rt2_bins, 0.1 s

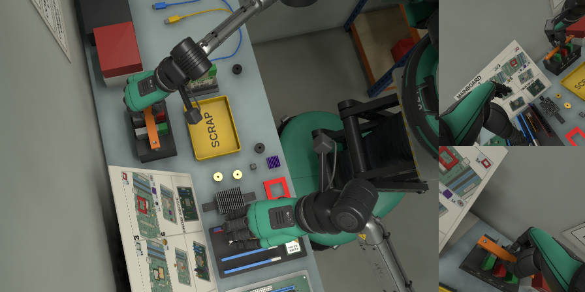R 679 -84 128, 1 0 -100, 99 10 1, 6, tips 15 30 125, 15 60 126, 6 43 70, -10 40 62, -21 39 56. L 483 186 246, 0 0 -100, -100 0 0, 96, tips 15 12 123, 21 -106 124, 4 -106 125, -12 -107 122, -28 -104 102. Base. Camera 612 240 1026, -9 -25 -96, -99 14 6

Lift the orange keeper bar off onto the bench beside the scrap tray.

0 128 128 135 128 128 128 255 128 128 128 128 128 128 128 128 128 128 128 127 128 128 127 128 128 128 128 128 128 0 128 128 128 128 128 128 128 128 128 128 128 128 128 128 128 128 128 128
